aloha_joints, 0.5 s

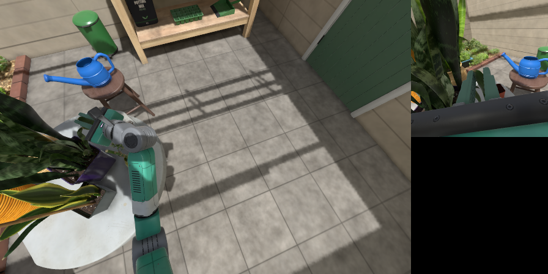R joints 104 -27 -120 108 49 -74 116, 452 419 824, 28 96 -7, 96 -27 12, 15. Torso joints 14. Camera 256 3 1222, 36 2 -93, 5 -100 0
[1.819, -0.472, -2.089, 1.891, 0.850, -1.299, 2.017, 0.14, 0.014]

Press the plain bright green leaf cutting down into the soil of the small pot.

[1.819, -0.477, -2.094, 1.891, 0.837, -1.302, 2.019, 0.27, 0.014]
